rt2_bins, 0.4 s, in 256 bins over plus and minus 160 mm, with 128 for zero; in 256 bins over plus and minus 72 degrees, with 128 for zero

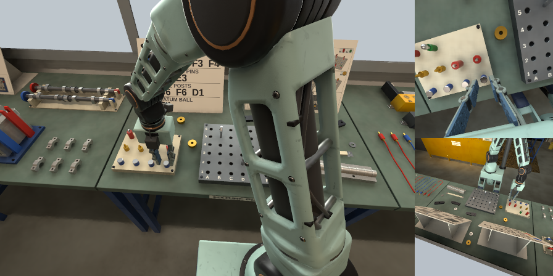R 351 305 65, 1 1 -100, -1 -100 -1, 32. Base. Camera -4 139 625, 63 4 -77, 6 -100 0

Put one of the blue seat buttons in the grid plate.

0 129 128 114 128 128 128 204 128 128 128
